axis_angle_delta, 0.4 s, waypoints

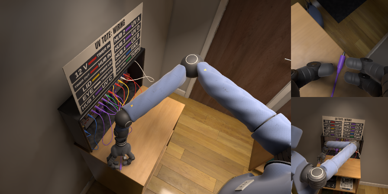R 614 153 8, -27 26 -93, 47 88 11, 19, tips 0 -22 159, 15 20 160, -15 20 160. Base. Camera 311 341 1132, 41 -45 -79, -68 -73 7

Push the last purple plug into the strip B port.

position: -0.1 0.0 0.0; rotation: -0.09 0.97 -0.21 0.1; gripper: 0.9; thumb: 0.0 0.5 0.0; index: 0.0 -0.4 0.0; middle: 0.0 -0.5 0.1
base: 0.0 0.0 0.0
